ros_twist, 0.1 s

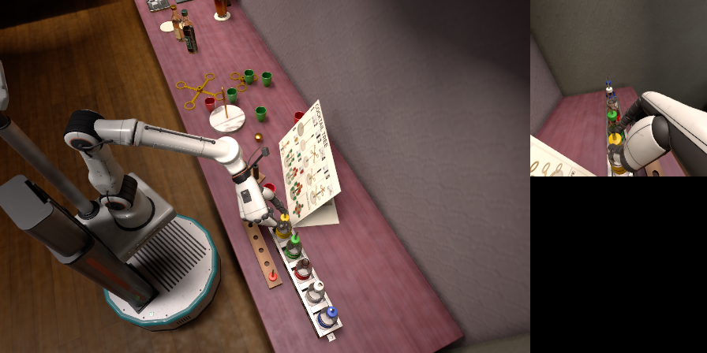R 358 -554 185, 41 -50 -76, -78 -63 0, 9, tips 22 45 176, 23 88 178, 9 64 89, -14 61 80, -31 59 73. Base. Camera -50 -840 1235, 40 35 -85, 65 -76 -1

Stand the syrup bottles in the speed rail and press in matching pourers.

twist: {linear: {x: -0.003, y: 0.004, z: 0.012}, angular: {x: 0.00, y: 0.00, z: 0.00}}
gripper: {position: 0.000}
thumb: {thumb_x: 0.000, thumb_y: 0.000, thumb_z: 0.000}
index: {index_x: 0.000, index_y: 0.000, index_z: 0.000}
middle: {middle_x: 0.000, middle_y: 0.000, middle_z: 0.000}
ring: {ring_x: 0.000, ring_y: 0.000, ring_z: 0.000}
little: {little_x: 0.000, little_y: 0.000, little_z: 0.000}
cmd_vel: {linear: {x: 0.000, y: 0.000}, angular: {z: 0.00}}
